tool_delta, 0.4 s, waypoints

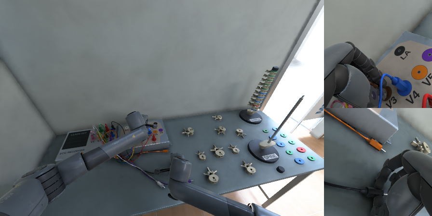R 61 670 366, 1 100 0, 8 0 100, 1, tips 16 34 107, 25 58 107, 6 44 71, -13 40 63. L -107 585 571, -3 99 12, -3 12 -99, 1, tips 16 -38 122, 24 -53 124, 6 -58 124, -14 -43 56. Base. Camera 668, 0 60 80, 100 0 0

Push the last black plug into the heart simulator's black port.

R500502502500500500499t503511495i499491495m500500496r500500496 L499503518498500500499t505470484i499516493m500517492r500500500 B500500500
